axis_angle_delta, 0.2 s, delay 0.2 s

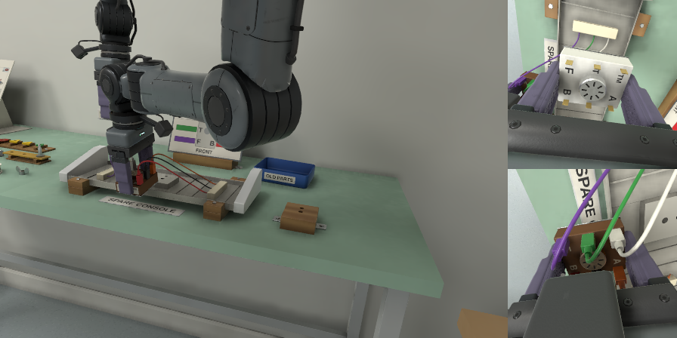R 402 1 46, 15 -4 -99, 96 -22 16, 71. L 533 91 168, -1 0 -100, 98 -22 -1, 71. Base. Camera -301 -258 309, 95 1 -30, 3 -100 7

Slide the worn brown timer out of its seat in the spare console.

right position: -1.0 0.2 -1.3; rotation: -0.17 -0.98 0.04 6.1; gripper: 6.1
left position: -2.1 -9.0 -0.6; rotation: -0.08 -0.71 -0.70 0.7; gripper: 6.1
base: 0.0 0.0 0.0
